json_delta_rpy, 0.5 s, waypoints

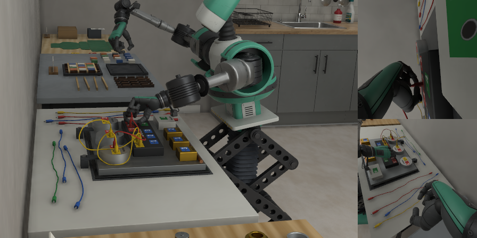R 394 -370 265, -40 15 -90, 76 61 -24, 11, tips 17 28 107, 17 66 108, 6 43 74, -10 40 66, -21 39 60. L 452 64 75, 62 55 -56, -74 65 -17, 0, tips 15 -36 106, 19 -56 108, 6 -45 64, -10 -43 56, -22 -42 52. Base. Camera 767 1970 680, -24 -93 -29, -97 24 4

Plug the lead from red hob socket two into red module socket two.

{"right": {"position": {"x": 1.8, "y": -0.4, "z": -0.4}, "rotation": {"roll": -0.1, "pitch": 0.0, "yaw": 0.0}, "thumb": {"thumb_x": 0.1, "thumb_y": -0.2, "thumb_z": -0.3}, "index": {"index_x": 0.1, "index_y": -0.2, "index_z": -0.1}, "middle": {"middle_x": 0.0, "middle_y": 0.1, "middle_z": 0.2}, "ring": {"ring_x": -0.1, "ring_y": -0.1, "ring_z": -0.4}, "little": {"little_x": 0.4, "little_y": 0.0, "little_z": -1.7}}, "left": {"position": {"x": 1.1, "y": -0.2, "z": -12.0}, "rotation": {"roll": -1.4, "pitch": -0.1, "yaw": -0.1}, "thumb": {"thumb_x": 6.0, "thumb_y": -26.0, "thumb_z": -19.0}, "index": {"index_x": 6.4, "index_y": 25.5, "index_z": -21.2}, "middle": {"middle_x": 0.2, "middle_y": 0.0, "middle_z": 0.1}, "ring": {"ring_x": 0.2, "ring_y": -0.3, "ring_z": -0.3}, "little": {"little_x": -0.1, "little_y": 0.1, "little_z": -0.6}}, "base": {"forward": 0.0, "left": -0.6, "turn_left": 0.0}}
